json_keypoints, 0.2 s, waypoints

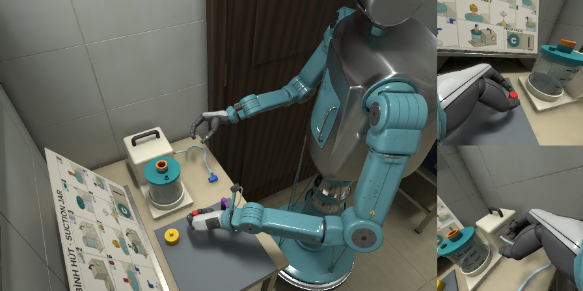R 542 -3 920, 47 73 -50, 84 -54 0, 30, tips 15 24 124, 21 70 125, 4 70 126. L 526 262 828, 42 -64 -64, -83 -55 0, 7, tips 15 -31 124, 15 -61 126, 6 -44 67. Base. Camera 419 806 1687, 4 -71 -70, -100 -7 1
{"right": {"points": [486.1, -89.9, 980.5, 521.2, 11.0, 920.4, 563.4, -16.1, 920.4], "thumb": [15.2, 24.4, 124.5], "index": [21.1, 69.6, 125.4], "middle": [4.2, 69.5, 125.6]}, "left": {"points": [475.5, 338.1, 905.3, 515.2, 254.1, 828.2, 537.3, 268.9, 828.1], "thumb": [15.2, -31.0, 124.3], "index": [15.3, -61.3, 125.7], "middle": [6.4, -43.9, 67.1]}, "base": [0.0, 0.0, 0.000]}

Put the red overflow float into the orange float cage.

{"right": {"points": [486.1, -89.9, 980.4, 520.9, 11.1, 920.2, 563.5, -16.3, 920.2], "thumb": [14.7, 24.8, 124.4], "index": [21.0, 69.7, 125.4], "middle": [4.2, 69.7, 125.7]}, "left": {"points": [479.6, 334.3, 952.3, 522.0, 252.1, 875.2, 538.7, 263.1, 875.1], "thumb": [16.4, -41.7, 121.5], "index": [16.6, -50.5, 122.6], "middle": [6.4, -43.8, 65.4]}, "base": [0.0, 0.1, 0.000]}
